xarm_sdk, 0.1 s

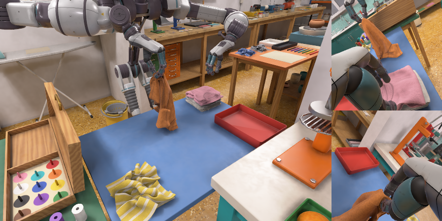R 590 -213 280, 13 0 -99, 87 48 12, 0, tips 23 51 151, 28 72 155, 6 68 154. L 525 198 175, -1 -14 -99, -17 98 -13, 44, tips 21 -26 153, 30 -90 155, 6 -91 155. Base. Camera 1302 -621 585, -73 46 -51, 55 83 -5
right.set_servo_cartesian([589.7, -212.8, 279.7, 173.4, 3.3, 118.5])
right.set_gripper_position(0)
right.move_thumb(23.0, 50.9, 151.2)
right.move_index(27.7, 72.5, 154.8)
right.move_middle(6.3, 68.0, 153.5)
left.set_servo_cartesian([525.0, 198.4, 175.3, -172.4, -1.9, -170.4])
left.set_gripper_position(317)
left.move_thumb(21.3, -25.6, 153.3)
left.move_index(29.9, -90.2, 154.7)
left.move_middle(5.6, -90.5, 154.7)
base.move(0.0, 0.0, 0.0)

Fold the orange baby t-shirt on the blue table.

right.set_servo_cartesian([591.8, -206.0, 308.3, 170.8, 4.4, 120.9])
right.move_thumb(26.1, 80.3, 137.3)
right.move_index(28.8, 48.1, 144.6)
right.move_middle(6.8, 59.2, 149.2)
left.set_servo_cartesian([525.2, 198.3, 176.1, -172.4, -1.9, -170.4])
left.set_gripper_position(319)
left.move_thumb(21.4, -25.4, 153.3)
left.move_index(29.9, -90.3, 154.6)
left.move_middle(5.6, -90.8, 154.6)
